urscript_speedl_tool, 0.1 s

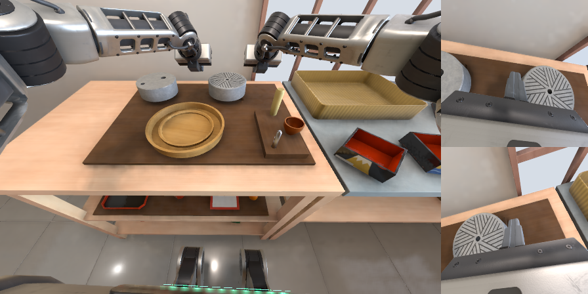R 135 222 593, 2 66 75, 100 1 -4, 0. L -77 224 608, 9 66 74, 99 -3 -9, 0. Base. Camera 342, 0 75 66, 100 0 0

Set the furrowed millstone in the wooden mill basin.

speedl(in_tool([-0.042, -0.019, 0.064, 0.00, 0.00, 0.00]), a=5) # right
rq_move(255) # right
speedl(in_tool([-0.033, 0.006, 0.058, 0.00, 0.00, 0.00]), a=5) # left
rq_move(255) # left
set_base([0.000, 0.000, 0.00])
